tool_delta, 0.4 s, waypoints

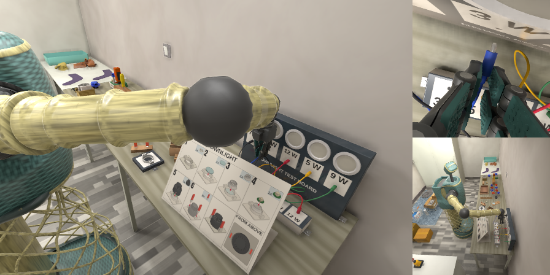R 253 534 740, 8 99 7, 64 0 -77, 11. Base. Camera 685, 2 53 85, 100 -4 0

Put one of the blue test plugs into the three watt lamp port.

R500498500500500500490 B500500500
